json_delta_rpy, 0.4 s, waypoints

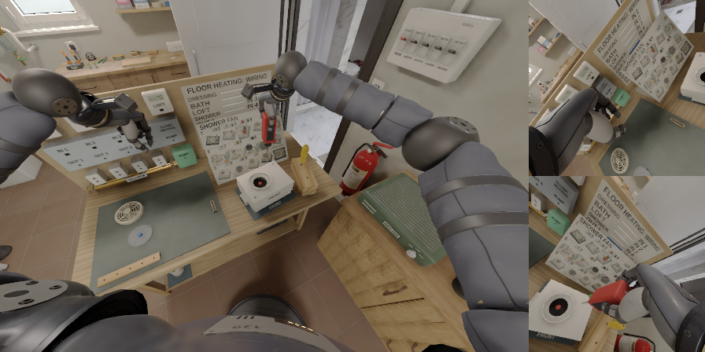R 651 66 371, 5 -8 -100, 84 54 0, 35, tips 25 23 124, 20 73 126, 3 71 126, -13 62 121, -27 65 109. L 471 399 386, 0 0 -100, -99 -14 0, 6, tips 15 -32 124, 15 -62 125, 6 -44 74, -10 -40 66, -21 -39 59. Base. Head 8 50. Camera 128 11 716, 64 9 -77, 14 -99 0

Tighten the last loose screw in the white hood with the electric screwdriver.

{"right": {"position": {"x": -95.8, "y": 24.3, "z": -2.8}, "rotation": {"roll": 0.1, "pitch": 0.0, "yaw": -6.0}, "grip": 0.20, "thumb": {"thumb_x": 0.4, "thumb_y": 32.1, "thumb_z": -11.1}, "index": {"index_x": -0.2, "index_y": -20.8, "index_z": -5.1}, "middle": {"middle_x": 0.8, "middle_y": -10.6, "middle_z": -3.2}, "ring": {"ring_x": 1.0, "ring_y": -0.2, "ring_z": -0.1}, "little": {"little_x": 0.1, "little_y": 0.0, "little_z": 0.0}}, "left": {"position": {"x": -1.5, "y": 0.1, "z": 0.8}, "rotation": {"roll": 0.0, "pitch": -0.1, "yaw": 0.0}, "grip": 0.07, "thumb": {"thumb_x": -0.1, "thumb_y": -0.1, "thumb_z": 0.0}, "index": {"index_x": -0.2, "index_y": 0.1, "index_z": 0.0}, "ring": {"ring_x": 0.0, "ring_y": 0.1, "ring_z": 0.0}, "little": {"little_x": 0.3, "little_y": 0.0, "little_z": 0.1}}, "base": {"forward": 0.0, "left": 0.1, "turn_left": 0.0}}
